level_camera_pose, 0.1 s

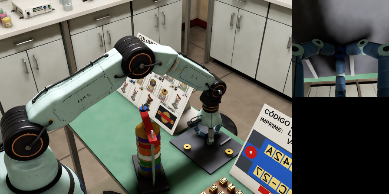R 212 910 950, 1 100 0, -1 0 100, 22, tips 0 -19 133, 16 9 133, -16 10 133. Base. Camera 922, -2 59 81, 100 4 0
R553728487501600500499500600022t500500500i500500500m500500500 B500500500

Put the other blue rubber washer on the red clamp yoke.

R553728487501600500499500600003t500505499i494497499m506497499
